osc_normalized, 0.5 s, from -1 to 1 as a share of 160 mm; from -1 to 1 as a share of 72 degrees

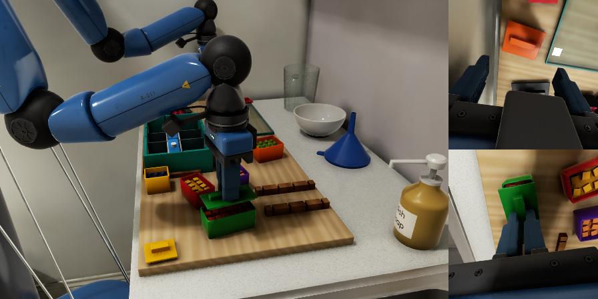R 467 -311 100, 0 0 -100, -18 98 0, 10. L 529 357 107, 0 0 -100, 0 -100 0, 94. Base. Camera 369 -827 445, 16 88 -45, 98 -18 -2

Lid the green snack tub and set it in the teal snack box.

[0.001, 0.000, -0.125, 0.000, 0.000, 0.000, 1.00, 0.000, 0.000, 0.000, 0.000, 0.000, 0.000, -1.00, 0.000, 0.000, 0.000]
